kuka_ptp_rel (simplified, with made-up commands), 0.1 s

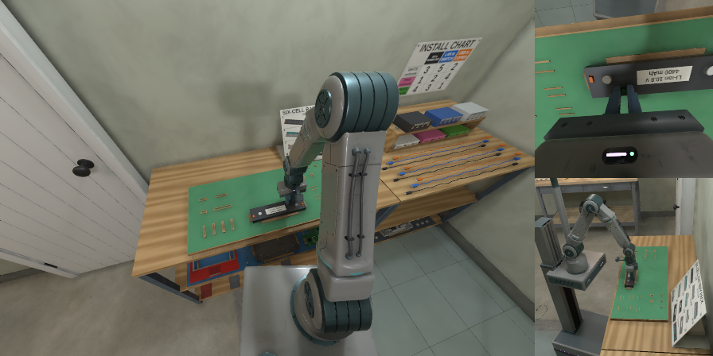R joints -2 27 5 128 -6 25 -3, 448 42 58, 0 0 -100, -25 97 -1, 11. Torso joints 550. Base. Camera 2 149 719, 66 -1 -75, -2 -100 0

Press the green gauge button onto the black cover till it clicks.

GRIP(25.5)
